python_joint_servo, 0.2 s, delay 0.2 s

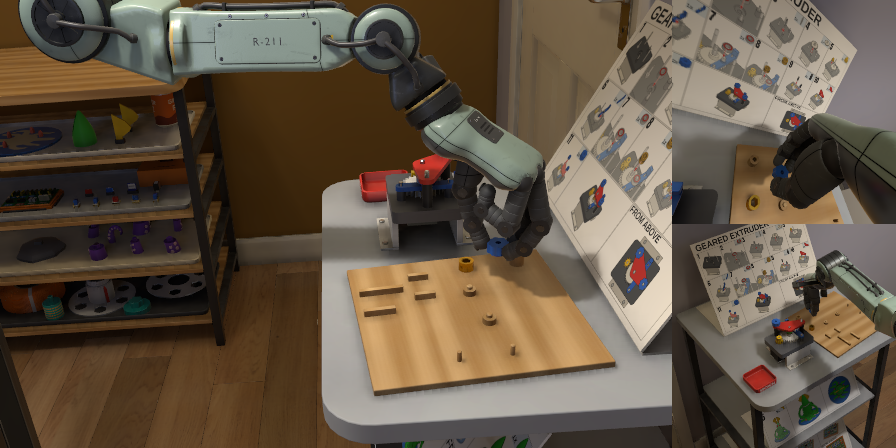R joints 24 5 84 -14 -54 24, 561 -236 63, 0 1 -100, 73 -68 -1, 16, tips 20 37 148, 31 71 150, 8 73 150, -13 52 68. Torso joints 825. Camera 193 -927 483, 22 86 -45, 96 -28 -7
arm.servo_j([0.418, 0.090, 1.461, -0.236, -0.950, 0.414])
arm.gripper.move(0.016)
arm.move_thumb(0.020, 0.037, 0.148)
arm.move_index(0.031, 0.071, 0.150)
arm.move_middle(0.008, 0.073, 0.150)
arm.move_ring(-0.013, 0.052, 0.068)
torso.move(0.825)

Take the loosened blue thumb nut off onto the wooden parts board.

arm.servo_j([0.408, 0.137, 1.312, -0.350, -0.880, 0.600])
arm.gripper.move(0.001)
arm.move_thumb(0.021, 0.051, 0.144)
arm.move_index(0.030, 0.063, 0.147)
arm.move_middle(0.008, 0.065, 0.146)
